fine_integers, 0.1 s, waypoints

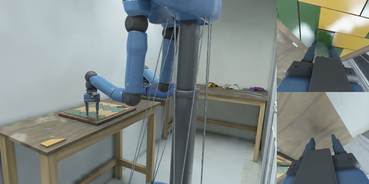R 380 -401 47, 0 0 -100, -50 -87 0, 57. L 409 191 31, 0 -1 -100, -71 -71 1, 49. Base. Camera -450 1064 388, 51 -84 -18, -85 -52 2
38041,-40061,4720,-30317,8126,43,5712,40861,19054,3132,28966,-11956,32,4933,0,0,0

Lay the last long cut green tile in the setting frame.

38049,-40141,4751,-30428,7980,76,5712,40861,19054,2732,28972,-11955,41,3939,-21,-29,-3
